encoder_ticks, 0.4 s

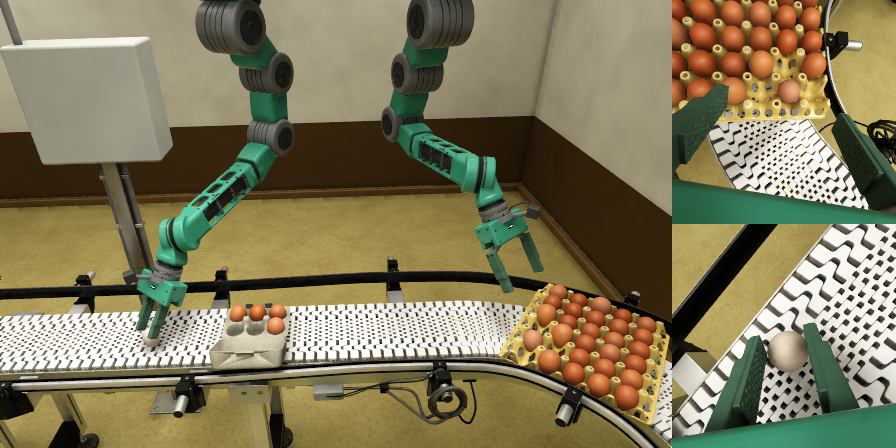R joints 33 -42 31 87 8 -47 -160, 328 -462 44, 46 -36 -81, -62 -79 0, 36. L joints 17 -35 -2 132 6 -69 -139, 328 386 168, 49 36 -79, 59 -81 0, 104. Torso joints 250. Base. Camera 1115 -31 775, -86 1 -50, 3 100 -3
2421,1574,2402,3036,2135,1509,233,36,2241,1652,2022,3544,2112,1259,471,104,250,0,0,2048

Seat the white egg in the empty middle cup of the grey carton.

2417,1554,2417,3063,2146,1484,234,33,2241,1652,2022,3544,2111,1259,471,104,250,0,0,2048
